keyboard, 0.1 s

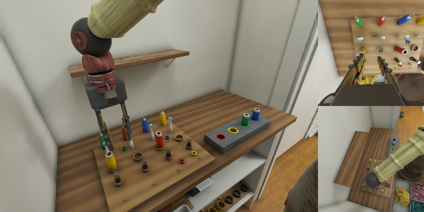R -144 295 367, 2 100 0, 87 -1 49, 43. Base. Camera 432, -3 47 88, 100 7 0

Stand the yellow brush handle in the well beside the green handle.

> a9 f5 s3
